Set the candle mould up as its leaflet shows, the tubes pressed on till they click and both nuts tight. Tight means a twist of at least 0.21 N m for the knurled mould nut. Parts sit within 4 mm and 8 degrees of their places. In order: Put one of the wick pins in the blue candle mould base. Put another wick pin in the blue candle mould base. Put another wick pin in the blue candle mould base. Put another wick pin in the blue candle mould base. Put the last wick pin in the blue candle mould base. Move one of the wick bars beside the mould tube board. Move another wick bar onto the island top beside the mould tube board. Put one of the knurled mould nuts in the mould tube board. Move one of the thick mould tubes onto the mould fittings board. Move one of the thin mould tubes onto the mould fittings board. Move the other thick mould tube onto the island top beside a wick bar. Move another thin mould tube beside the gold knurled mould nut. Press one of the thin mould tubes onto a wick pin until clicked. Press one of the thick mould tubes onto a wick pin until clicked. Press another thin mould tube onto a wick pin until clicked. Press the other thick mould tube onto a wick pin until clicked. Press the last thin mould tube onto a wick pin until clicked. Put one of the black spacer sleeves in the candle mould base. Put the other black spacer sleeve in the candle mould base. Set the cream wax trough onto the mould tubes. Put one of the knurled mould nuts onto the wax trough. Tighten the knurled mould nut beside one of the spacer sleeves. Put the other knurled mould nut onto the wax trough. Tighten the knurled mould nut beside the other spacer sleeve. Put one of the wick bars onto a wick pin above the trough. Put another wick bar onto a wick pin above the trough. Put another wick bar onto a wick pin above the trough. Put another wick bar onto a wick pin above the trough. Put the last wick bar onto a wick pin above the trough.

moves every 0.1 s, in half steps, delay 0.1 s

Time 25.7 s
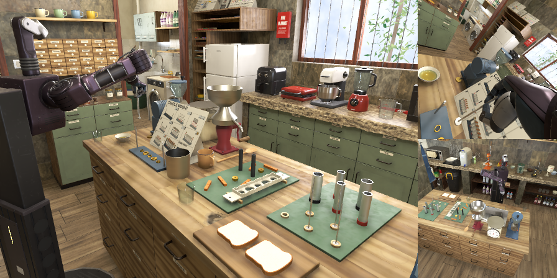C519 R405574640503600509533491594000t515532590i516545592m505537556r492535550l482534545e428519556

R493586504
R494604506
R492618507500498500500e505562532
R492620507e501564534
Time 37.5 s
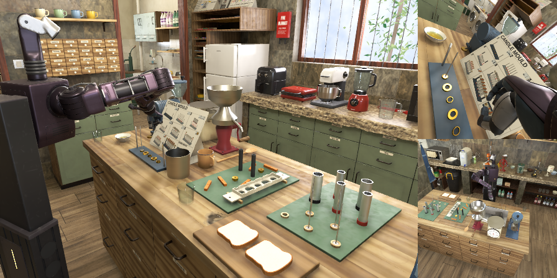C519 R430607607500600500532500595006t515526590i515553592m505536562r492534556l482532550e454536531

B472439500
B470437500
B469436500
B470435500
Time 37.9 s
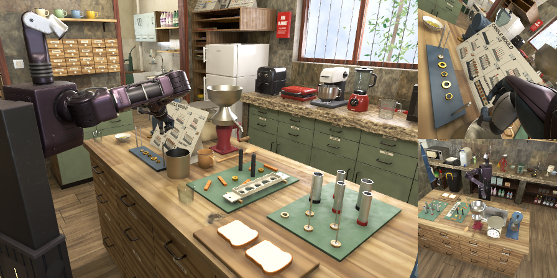C519 R447607584500600500532500595006t515526590i515553592m505536562r492534556l482532550e471536508

B470434500
B469434500
B469435500
B470436500
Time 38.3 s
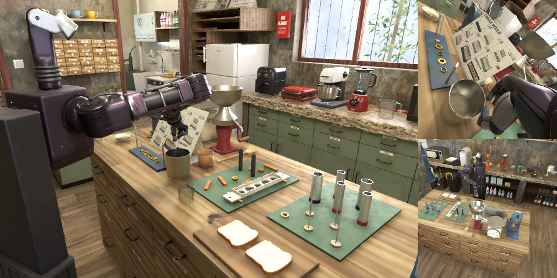C519 R465607559500600500532500595006t515526590i515553592m505536562r492534556l482532550e489536483

B470437500
B471439500
B472440500
B474444499
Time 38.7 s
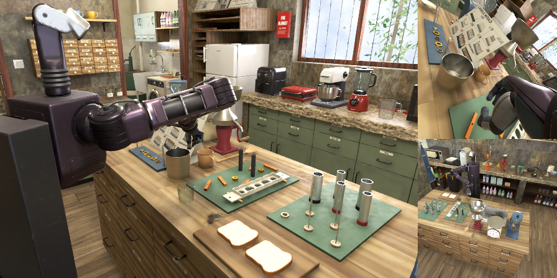C519 R483607535500600500532500595006t515526590i515553592m505536562r492534556l482532550e507536459

B475446499
B476449500
B477452500
B479456500
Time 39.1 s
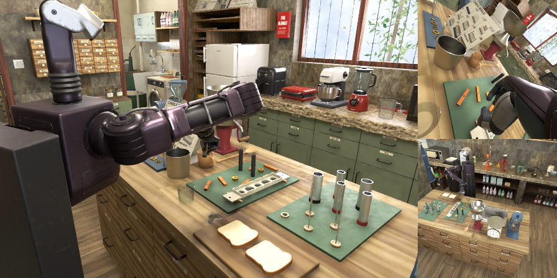C519 R498607514500600500532500595006t515526590i515553592m505536562r492534556l482532550e522536438

B481460500
B484465500
B486469500
B488474500
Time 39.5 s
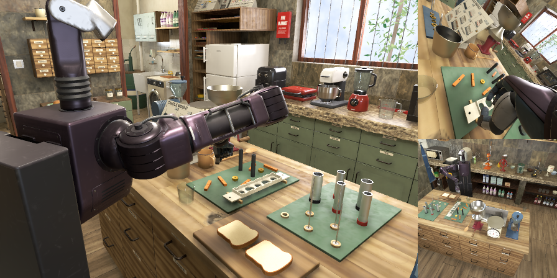C519 R509607498500600500532500595006t515526590i515553592m505536562r492534556l482532550e533536423

B490478500
B492484500
B494489500
B497494500
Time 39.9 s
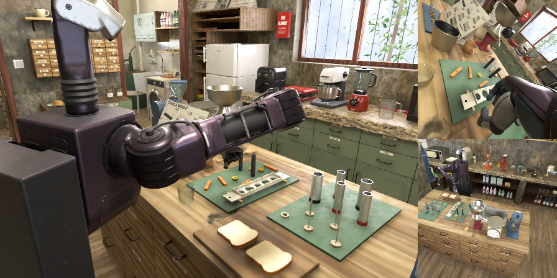C519 R516607490500600500532500595006t515526590i515553592m505536562r492534556l482532550e539536414

hold
hold
hold
hold
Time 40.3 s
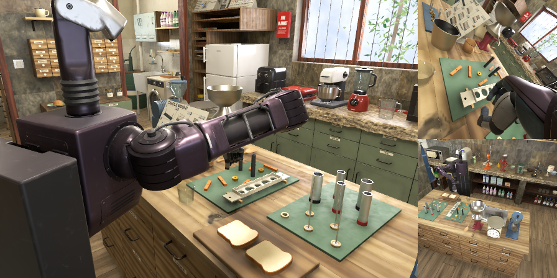C519 R516607489500600500532500595006t515526590i515553592m505536562r492534556l482532550e540536413

hold
R523500487
R551500477503500499500
R582502465
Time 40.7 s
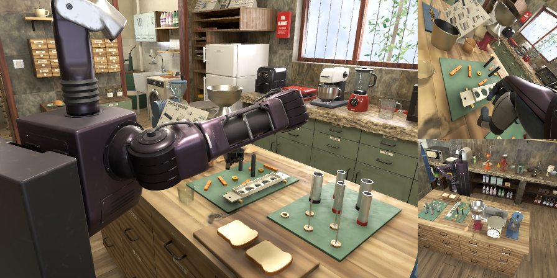C519 R518607488500600500532500595006t515526590i515553592m505536562r492534556l482532550e541536411

R600502456504500497500
R611502450504500497500
R612502451505500498500
R612502451505500498500e522528421
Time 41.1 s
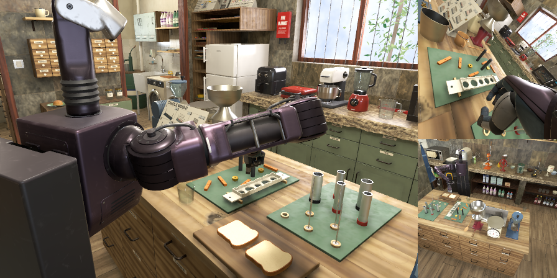C519 R536608480501600503532497595006t515526590i515553592m505536562r492534556l482532550e547538398

R615504450e517532425
R616504449504502497500e511520438
R615504450505502496500
R610502452505500496500
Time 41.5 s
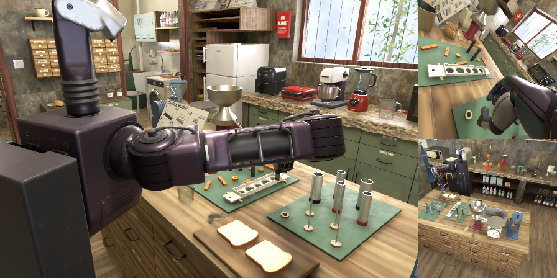C519 R559609471501600505532495594006t515526590i515553592m505536562r492534556l482532550e550543383

R600502456504500497500
R580500465504500497500
R556500476
R530500486
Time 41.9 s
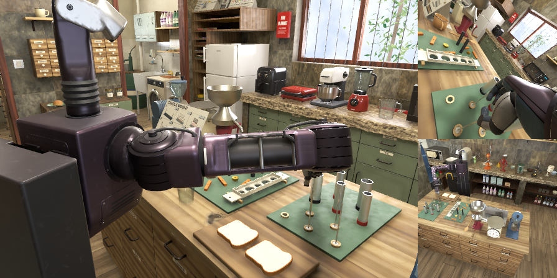C519 R579609462502600508533491594006t515526590i515553592m505536562r492534556l482532550e551545377

R512500495
hold
hold
hold
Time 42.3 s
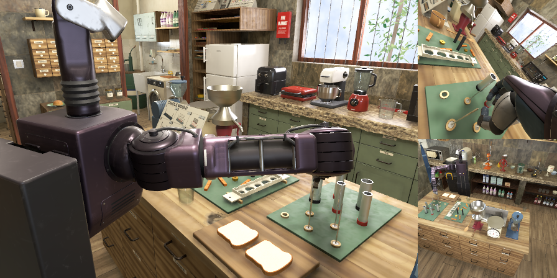C519 R583609461503600508533491594006t515526590i515553592m505536562r492534556l482532550e551546377

R496498498
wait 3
R497518501
R496538503
R496552503
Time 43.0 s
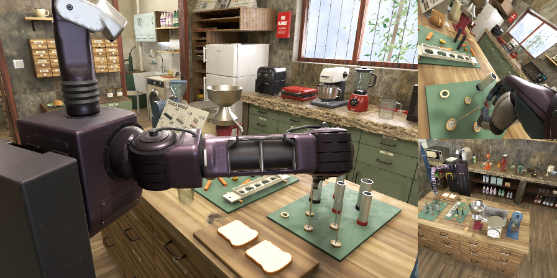C519 R583611461503600508533491594006t515526590i515553592m505536562r492534556l482532550e551547377

R495550502
R496546500
R496538498e500516513
R496526498e499506511
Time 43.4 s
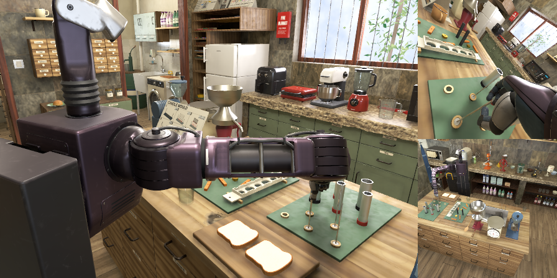C519 R583622461503600508532491594006t515526590i515553592m505536562r492534556l482532550e551552380

R496512498
hold
hold
hold
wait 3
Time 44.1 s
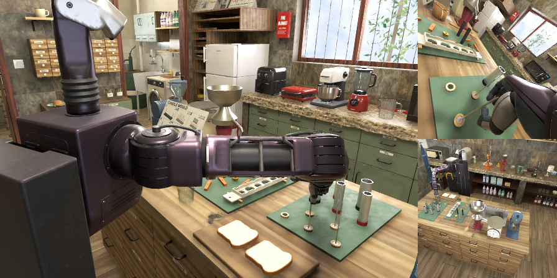C519 R583624461503600508533491594006t515526590i515553592m505536562r492534556l482532550e551552381

hold
hold
R496498500
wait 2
Rt500504500i501495500
hold
Ri501495500
Rt500503500i500495500
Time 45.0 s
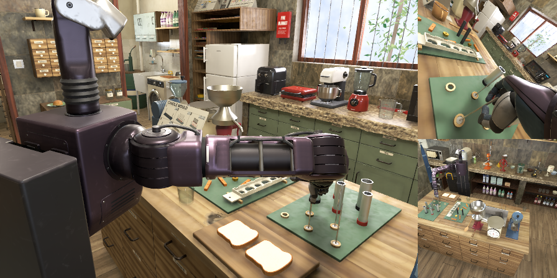C519 R583624461503600508533491594001t515529591i516549592m505536562r492534556l482532550e551552381

Ri500495500
Rt500503500i501495499
Rt500503500
Rt500501499
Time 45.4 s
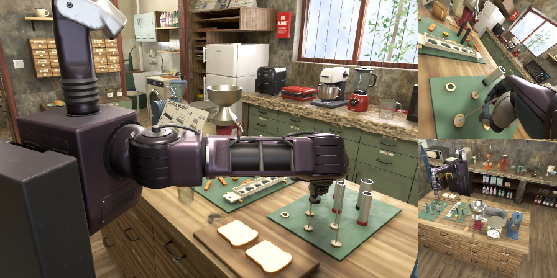C519 R583624461503600508533491594000t515531591i516545592m505536562r492534556l482532550e551552381

Rt500502498i500497498m500500498r500500498l500500498
R497498501m500500497l501500498
Rt500504498i500496498r500500497
Rm500500497l501500498
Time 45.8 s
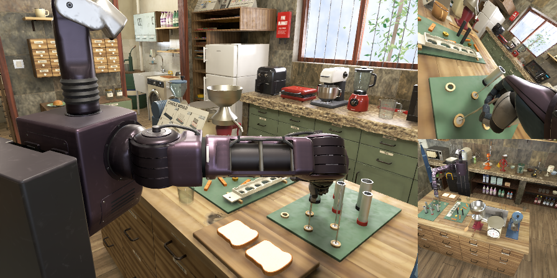C519 R583624461503600508533491594000t514531590i516544592m505536560r492534554l482532548e551552381

Rt501504499m500500497r500500498
Rr500500498l500500498
Rm500500498r500500498l500501499
hold
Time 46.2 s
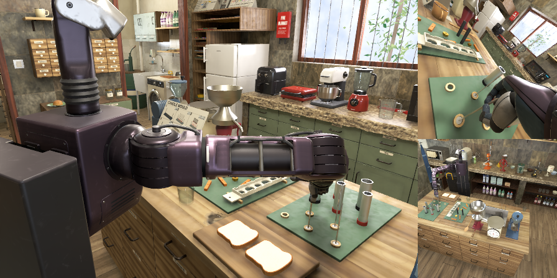C519 R583624461503600508533491594000t514531591i516544592m506536557r492534552l483533546e551552381

hold
R494470499r499501499l500501499
R487440502
R468416510502500501500
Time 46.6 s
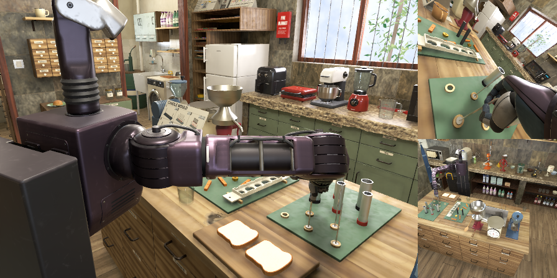C519 R583621461503600508533491594000t515531591i516544592m506536556r492534550l482534545e551551381

R440412518
R414420529e500474484
R397434536e498476499
R389444543e498480512
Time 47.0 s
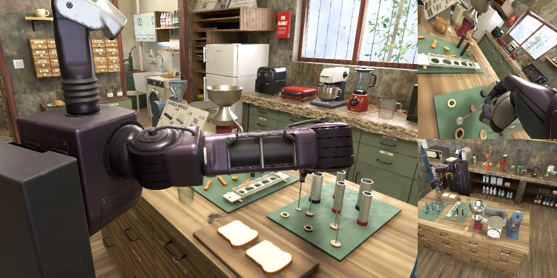C519 R571605465503600509533490594000t515531591i516544592m506536556r491534550l482534545e551544377

R387446542500502500500e497476528
R387448542e495474536
R387448542
R385448541499500502500
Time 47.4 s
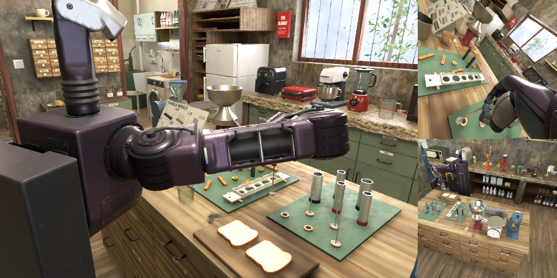C519 R550595473503600509534490594000t515531591i516544592m506536556r491534550l482534545e550539381

R386448539
R393450538
R402454536e476460562
R419462529e476464553
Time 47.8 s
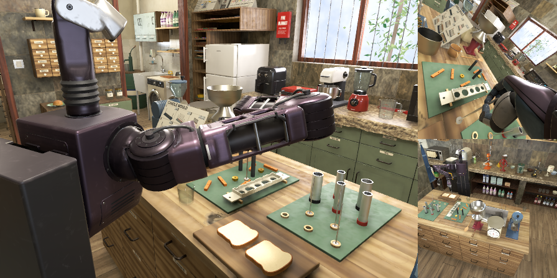C519 R529585481503600509534491594000t515531591i516544592m506536556r491534550l482534545e548534392

R437470521
R465484511
hold
hold
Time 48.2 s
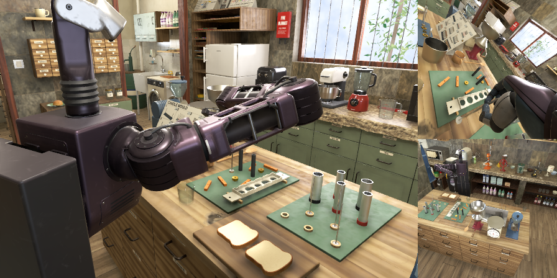C519 R519580485503600509534491594000t515531591i516544592m506536556r491534550l482534545e544528401

hold
hold
hold
B501503500
B504508500
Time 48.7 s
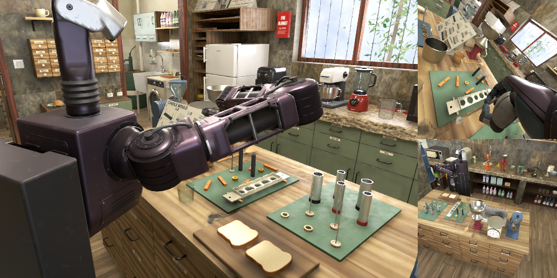C519 R519581485503600509534491594000t515531591i516544592m506536556r491534550l482534545e544528401

B507514500
B509520500
B512526501
B515531501
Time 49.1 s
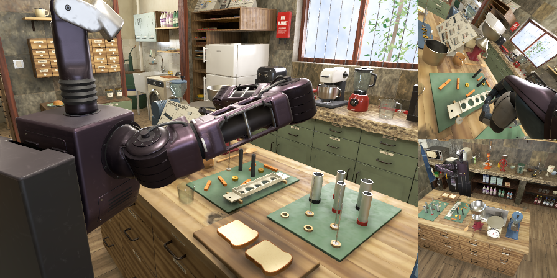C519 R516580490502600509534491594000t515531591i516544592m506536556r491534550l482534545e540528406

B517536500
R500500500500502500500 B519542500
B521546501
B524550501
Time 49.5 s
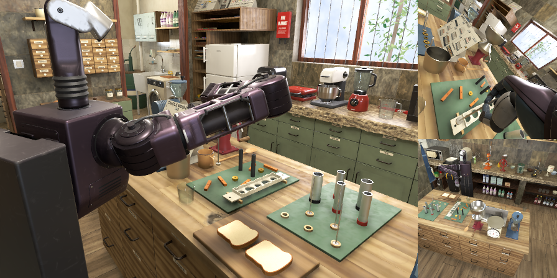C519 R506580503502600509534491594000t515531591i516544592m506536556r491534550l482534545e530528420

Rt501504498i500497499m500501499r500501499 B525553501
B527557501
B528560501
B530563500
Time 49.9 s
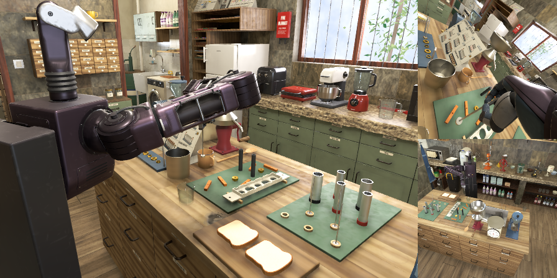C519 R491581524503600509534491594000t515532590i516544592m506537555r491535549l482534545e516528440

B531566500
B531567501
B531567501
B532568501
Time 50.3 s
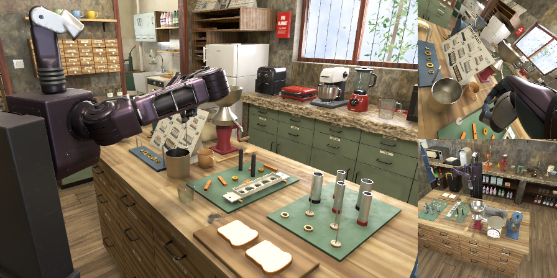C519 R472581549503600509534491594000t515532590i516544592m506537555r491535549l482534545e498528465

B532567501
B531566501
B531566501
B530565501
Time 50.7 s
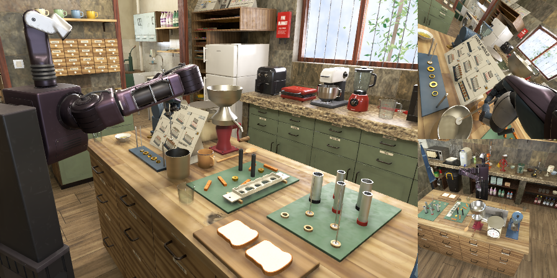C519 R454581574502600509533491594000t515532590i516544592m506537555r491535549l482534545e479529490

B529562501
R496498498 B528560501
B526556501
B525554501
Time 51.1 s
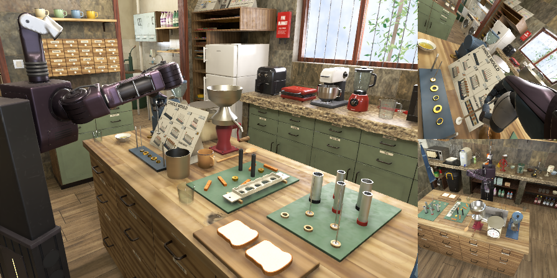C519 R435581599503600509533491594000t515532590i516544592m506537555r491535549l482534545e461529514

B523549500
B521544500
B519540501
B517536501
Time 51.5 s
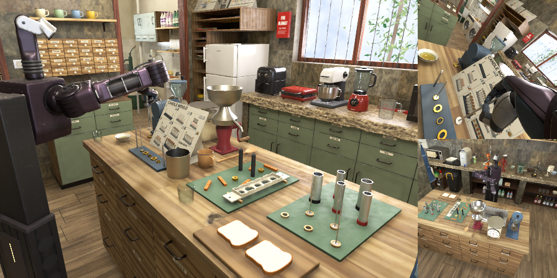C519 R421581618503600509533491594000t515532590i516544592m506537555r491535549l482534545e447529533

B514530500
B511524500
B508518500
B506513500
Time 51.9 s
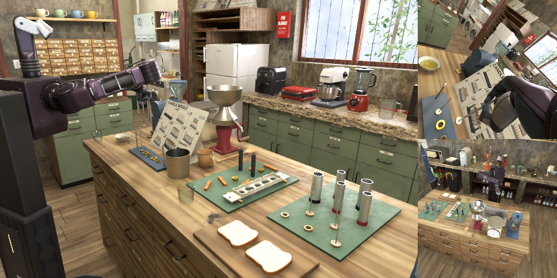C519 R412581629503600509533491594000t515532590i516544592m506537555r491535549l482534545e438528545

B503507500
hold
hold
hold
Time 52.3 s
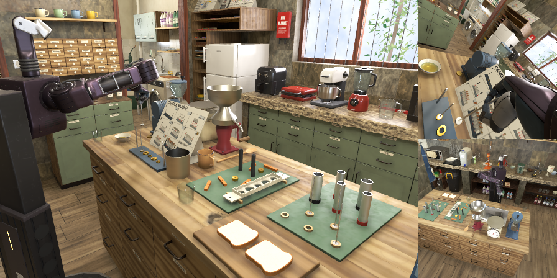C519 R410581632503600509533491594000t515532590i516544592m506537555r491535549l482534545e436528548

hold
hold
R496530503
R499564502
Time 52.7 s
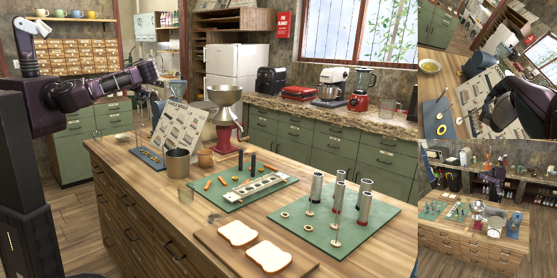C519 R410581632502600509533491594000t515532590i516544592m506537555r491535549l482534545e436528548

R499600502
R501620503e505564521
R498628503e501568523
R498620503501500498500e496566523
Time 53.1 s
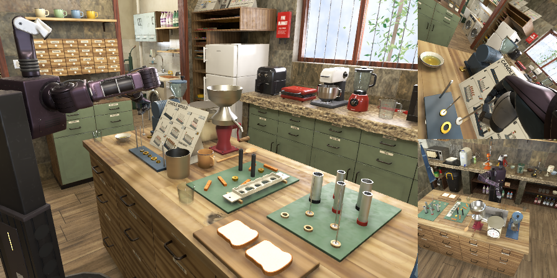C519 R410597633502600509533491594000t515532590i516544592m506537555r491535549l482534545e437538551

R497600501
R498570499
R498538499
R497516498
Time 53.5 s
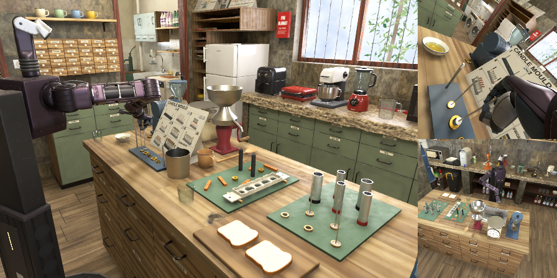C519 R411617633503600509533491594000t515532590i516544592m506537555r491535549l482534545e436549555

R496504500
hold
hold
R498498499
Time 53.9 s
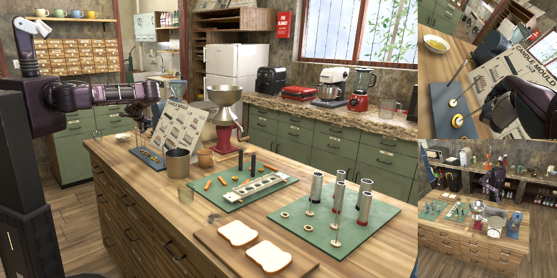C519 R410620633503600509533491594000t515532590i516544592m506537555r491535549l482534545e436551555

hold
hold
hold
R499500502
